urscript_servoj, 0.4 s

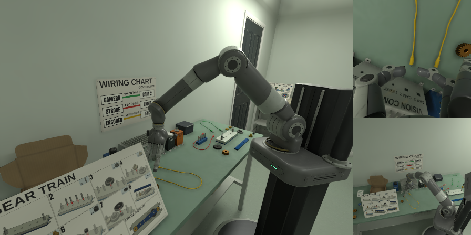R joints 6 42 -23 94 6 56 -116, 606 -227 68, 1 1 -100, 46 89 1, 24, tips 0 -26 157, 30 123 159, 0 21 159, -30 123 159. Torso joints 780. Base. Camera 703 565 563, -23 -92 -31, -97 23 3
servoj([0.1102, 0.7334, -0.3978, 1.6356, 0.1062, 0.9851, -2.0226])
rq_move(215)
set_thumb([0.000, -0.026, 0.157])
set_index([0.030, 0.123, 0.159])
set_middle([0.000, 0.021, 0.159])
set_ring([-0.030, 0.123, 0.159])
set_torso([0.780])
set_base([0.000, 0.000, 0.0000])

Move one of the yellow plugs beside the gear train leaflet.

servoj([0.1118, 0.7510, -0.3926, 1.6418, 0.1237, 0.9586, -2.0037])
rq_move(213)
set_index([0.030, 0.125, 0.157])
set_middle([0.000, 0.023, 0.160])
set_ring([-0.030, 0.126, 0.157])
